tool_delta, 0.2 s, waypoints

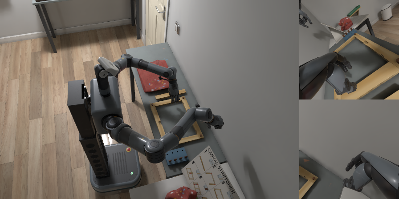R 409 1267 764, 1 100 0, 97 -1 25, 12, tips 17 27 123, 25 67 125, 6 44 75, -13 40 66. L 198 1491 1153, 1 100 0, -28 1 96, 43, tips 17 -17 124, 26 -76 125, 6 -77 124, -15 -77 121. Base. Camera 1575, 1 79 61, 100 -2 0

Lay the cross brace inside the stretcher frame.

R500500500500500500499t500501500i500500500m500500500r500500499 L485549503500500500501t500500500i500500500m500500500r500500500 B500500500
